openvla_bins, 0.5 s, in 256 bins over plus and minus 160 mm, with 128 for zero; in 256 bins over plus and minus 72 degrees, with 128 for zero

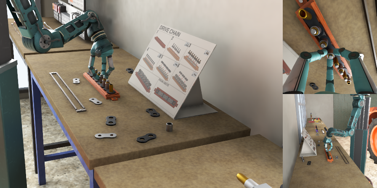R -168 -79 1593, -3 94 34, -83 -22 52, 21, tips 0 -17 152, 17 10 153, -17 10 153. Base. Camera 551, 4 -93 -35

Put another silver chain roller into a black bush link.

158 122 79 128 127 127 64 128 122 129 133 131 128 122 131 128 128 128 128
